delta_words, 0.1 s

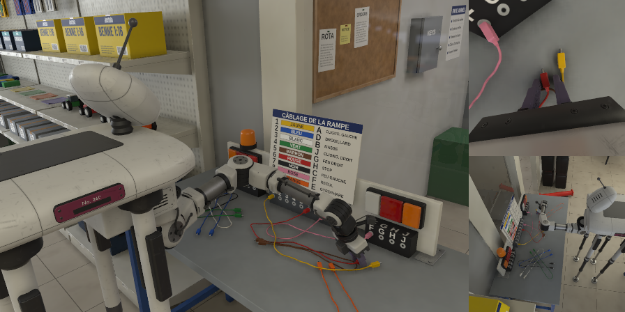R 359 785 1070, 38 91 18, 41 1 -91, 26. Base. Camera 800, -2 35 94, 100 6 0

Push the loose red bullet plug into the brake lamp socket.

R down 3 tipaway 0 close 23 B500500500
